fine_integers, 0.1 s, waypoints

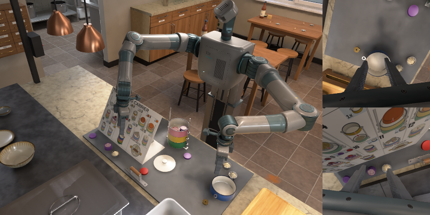R 748 -168 168, 10 -7 -99, 49 87 -1, 62. L 601 381 180, 0 1 -100, -87 -50 0, 49. Base. Camera 1393 709 1102, -60 -54 -59, -69 72 4
74772,-16754,16829,7617,29332,-648,6187,60137,38055,18004,-27160,15700,38,4885,0,0,0

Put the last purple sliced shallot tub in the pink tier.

78134,-19713,11730,9020,28934,-619,6187,60145,38021,18006,-27290,15602,3,4885,-11,37,0
